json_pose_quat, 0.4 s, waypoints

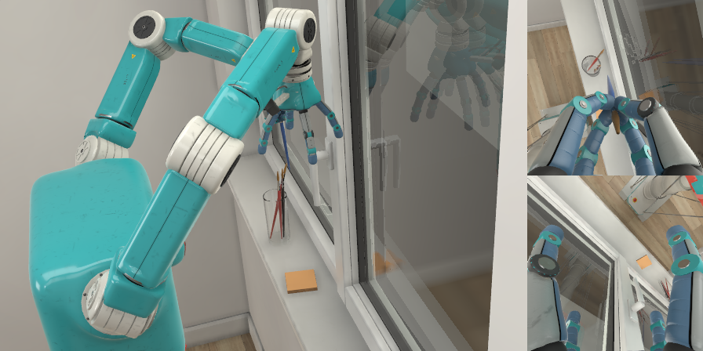R 402 -120 579, 0 0 -100, 0 100 0, 126, tips 0 -73 123, 72 0 123, 0 72 123, -72 0 123. L 466 298 430, 24 39 -89, 79 45 41, 1, tips 0 7 123, 9 0 123, 0 -8 122, -5 0 122. Camera 88 -1333 1237, 17 85 -50, 96 -25 -10
{"right": {"position": [0.402, -0.120, 0.579], "rotation": [0.000, 0.000, -1.000, 0.000], "gripper": 0.126, "thumb": [0.000, -0.073, 0.123], "index": [0.072, 0.000, 0.123], "middle": [0.000, 0.072, 0.123], "ring": [-0.072, 0.000, 0.123]}, "left": {"position": [0.466, 0.298, 0.430], "rotation": [0.009, 0.466, 0.852, 0.236], "gripper": 0.001, "thumb": [0.000, 0.007, 0.123], "index": [0.009, 0.000, 0.123], "middle": [0.000, -0.008, 0.122], "ring": [-0.005, 0.000, 0.122]}}

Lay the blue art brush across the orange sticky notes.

{"right": {"position": [0.402, -0.119, 0.579]}, "left": {"position": [0.453, 0.224, 0.309], "rotation": [-0.014, 0.448, 0.819, 0.358], "gripper": 0.000, "thumb": [0.000, -0.003, 0.117], "index": [-0.007, 0.000, 0.113], "middle": [0.000, 0.008, 0.113], "ring": [0.008, 0.000, 0.114]}}
